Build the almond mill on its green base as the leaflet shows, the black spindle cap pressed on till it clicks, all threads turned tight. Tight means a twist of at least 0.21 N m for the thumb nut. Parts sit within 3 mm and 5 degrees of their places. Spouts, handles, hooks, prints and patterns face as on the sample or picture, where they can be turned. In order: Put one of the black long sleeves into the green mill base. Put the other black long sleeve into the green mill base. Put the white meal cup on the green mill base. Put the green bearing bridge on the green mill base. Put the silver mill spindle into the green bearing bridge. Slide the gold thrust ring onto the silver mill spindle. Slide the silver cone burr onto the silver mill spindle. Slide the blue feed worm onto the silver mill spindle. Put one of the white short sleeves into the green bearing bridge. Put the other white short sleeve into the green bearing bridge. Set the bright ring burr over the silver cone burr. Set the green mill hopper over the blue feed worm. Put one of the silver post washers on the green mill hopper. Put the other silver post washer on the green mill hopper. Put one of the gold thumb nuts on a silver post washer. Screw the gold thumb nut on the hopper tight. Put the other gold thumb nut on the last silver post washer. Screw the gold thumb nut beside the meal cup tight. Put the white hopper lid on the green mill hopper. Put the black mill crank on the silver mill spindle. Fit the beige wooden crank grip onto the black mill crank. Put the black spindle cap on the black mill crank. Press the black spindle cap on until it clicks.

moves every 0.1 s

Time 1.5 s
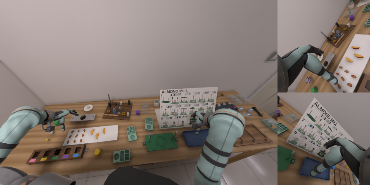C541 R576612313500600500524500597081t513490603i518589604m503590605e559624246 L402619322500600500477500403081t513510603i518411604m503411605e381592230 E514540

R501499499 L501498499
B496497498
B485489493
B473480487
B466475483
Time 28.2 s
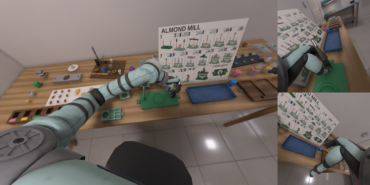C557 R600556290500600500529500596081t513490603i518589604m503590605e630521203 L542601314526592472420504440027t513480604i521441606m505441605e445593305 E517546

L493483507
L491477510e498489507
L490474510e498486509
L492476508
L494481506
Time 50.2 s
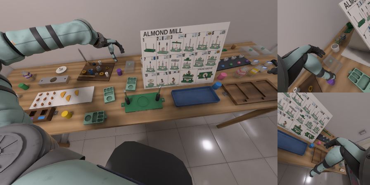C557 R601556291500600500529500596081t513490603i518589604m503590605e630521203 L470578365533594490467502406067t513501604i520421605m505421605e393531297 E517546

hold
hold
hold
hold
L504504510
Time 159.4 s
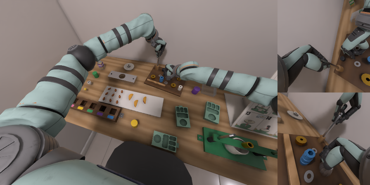C557 R538612356477596518488479597000t518537568i514543605m505537562e601557274 L528586372500600500415500447000t513469604i513453606m506463553e447550322 E517546

Ri499510501 L497497507
Ri498510501 L501496501e502495500
Ri498510501 L504496494
Ri498510501 L500497500
Ri498510501 L497496506
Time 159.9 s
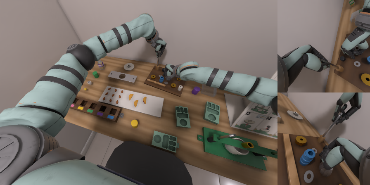C557 R538612356477596518488479597000t518537568i514543605m505537562e602558274 L528586373500600500415500447000t513469604i513453606m506463553e447549322 E517546

Ri498510501 L501496500
L504496494
L500496500
Ri498510501 L497496507
Ri498510501 L501496501
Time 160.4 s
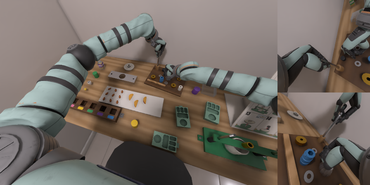C557 R538612356477596518488479597000t518537568i514543605m505537562e601558274 L528586374500600500415500447000t514469604i513453606m506463553e448549322 E517546

L504496494
L500496500
L497496506
Ri498510501 L501496500
L504496494
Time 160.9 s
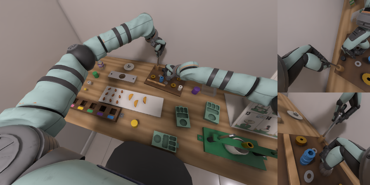C557 R538612356477596518488479597000t518537568i514543605m505537562e601558274 L528586373500600500415500447000t514469604i513453606m506463553e447549322 E517546

Ri499509501 L500496500
Ri499510501 L496496507
Ri498510501 L499496504
R500515499i498509501 L501496499
Ri498509501 L501497498
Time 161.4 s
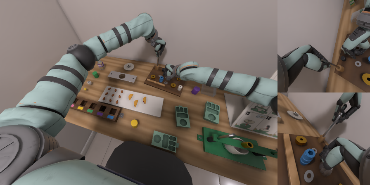C557 R538612356477596518488479597000t518537568i514543605m505537562e601558274 L528586373500600500415500447000t514469604i513453606m506463553e447549322 E517546

Ri498509501
Ri498509501
hold
hold
L498496503
L498496505
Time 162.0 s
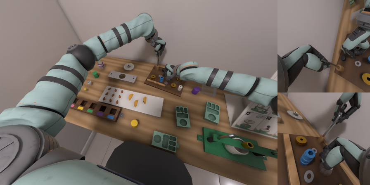C557 R538612356477596518488479597000t518537568i514543605m505537562e601558274 L528586374500600500415500447000t514469604i513453606m506463553e447549322 E517546

L501497499
L504496493
L501496499
L497496506
Ri498509501 L501496500
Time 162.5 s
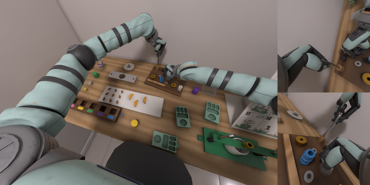C557 R538612356477596518488479597000t518537568i514543605m505537562e601558274 L528586373500600500415500447000t514469604i513453606m506463553e447549322 E517546

L504496494
L500496500
L497496506
L501496500
L504496494
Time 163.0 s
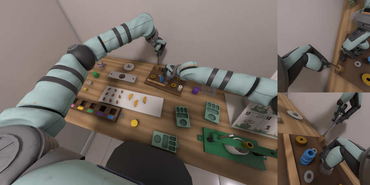C557 R538612356477596518488479597000t518537568i514543605m505537562e601558274 L528586373500600500415500447000t513469604i513453606m506463553e447549322 E517546

L500496500
L497496506
L501496500
L504496494
L500496500
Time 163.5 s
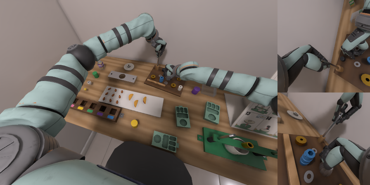C557 R538612356478596518488479597000t518537568i514542605m505537562e601558274 L528586372500600500415500447000t513469604i513453606m506463553e447549322 E517546

L497496506
L501496500
Ri499509501 L504496494
Ri499509501 L500496500
Ri499509501 L497496506
